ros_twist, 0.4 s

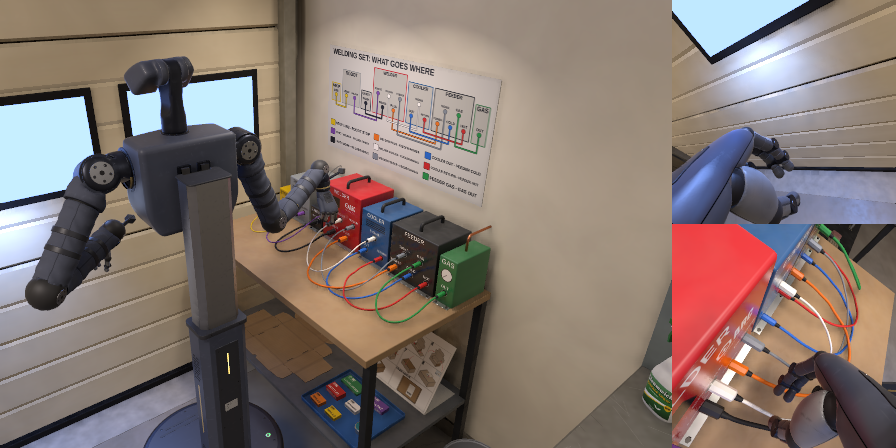R 150 -658 972, 41 -10 -91, -91 6 -42, 23, tips 15 28 124, 24 66 126, 6 66 125, -10 40 66, -22 39 59. L 290 200 987, 16 -11 -98, -87 -49 -9, 23, tips 15 -28 124, 23 -66 125, 6 -66 125, -10 -40 66, -21 -39 59. Base. Camera -1398 636 1938, 68 -59 -44, -64 -76 3

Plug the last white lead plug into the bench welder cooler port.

right_twist: {linear: {x: 0.025, y: 0.074, z: 0.002}, angular: {x: -0.02, y: 0.09, z: 0.43}}
right_gripper: {position: 0.057}
right_thumb: {thumb_x: 0.000, thumb_y: -0.045, thumb_z: 0.000}
right_index: {index_x: 0.000, index_y: 0.047, index_z: 0.000}
right_middle: {middle_x: -0.001, middle_y: 0.046, middle_z: 0.000}
right_ring: {ring_x: 0.000, ring_y: 0.000, ring_z: 0.000}
right_little: {little_x: 0.000, little_y: 0.000, little_z: 0.000}
left_twist: {linear: {x: 0.000, y: 0.000, z: 0.000}, angular: {x: 0.00, y: 0.00, z: 0.00}}
left_gripper: {position: 0.024}
left_thumb: {thumb_x: 0.000, thumb_y: 0.000, thumb_z: 0.000}
left_index: {index_x: 0.000, index_y: 0.000, index_z: 0.000}
left_middle: {middle_x: 0.000, middle_y: 0.000, middle_z: 0.000}
left_ring: {ring_x: 0.000, ring_y: 0.000, ring_z: 0.000}
left_little: {little_x: 0.000, little_y: 0.000, little_z: 0.000}
cmd_vel: {linear: {x: 0.000, y: 0.000}, angular: {z: 0.000}}
